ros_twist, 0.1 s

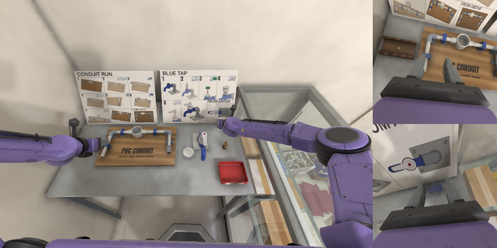R 682 -201 21, 71 -4 -71, -5 -100 0, 49. L 476 397 118, 64 2 -77, 3 -100 0, 46. Base. Camera 127 2 676, 64 2 -77, 2 -100 0

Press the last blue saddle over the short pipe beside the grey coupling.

right_twist: {linear: {x: 0.000, y: 0.000, z: 0.000}, angular: {x: 0.00, y: 0.00, z: 0.00}}
right_gripper: {position: 0.049}
left_twist: {linear: {x: 0.000, y: 0.000, z: 0.000}, angular: {x: 0.00, y: 0.00, z: 0.00}}
left_gripper: {position: 0.046}
cmd_vel: {linear: {x: 0.000, y: 0.000}, angular: {z: 0.00}}
